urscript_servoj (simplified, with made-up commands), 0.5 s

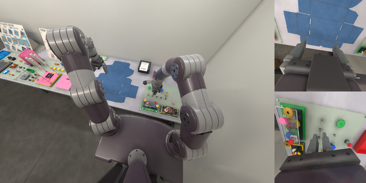R joints -24 28 29 95 0 29 95, 412 -29 69, -1 0 -100, 94 33 -1, 18. L joints 33 27 6 95 0 53 -33, 417 417 212, 0 0 -100, 0 -100 0, 94. Torso joints 698. Base. Camera 7 18 753, 48 12 -87, 24 -97 0
right: servoj([-0.4243, 0.4891, 0.5075, 1.6498, 0.0012, 0.5014, 1.6532])
right: rq_move(206)
left: servoj([0.5694, 0.4659, 0.1047, 1.6542, 0.0006, 0.9178, -0.5699])
left: rq_move(0)
set_torso([0.698])
set_base([0.000, 0.000, 0.0000])

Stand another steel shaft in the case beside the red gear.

right: servoj([-0.4254, 0.5514, 0.5294, 1.6165, -0.0004, 0.4519, 1.6555])
right: rq_move(217)
left: servoj([0.5696, 0.4649, 0.1050, 1.6553, 0.0007, 0.9171, -0.5701])
set_base([0.000, 0.000, 0.0005])
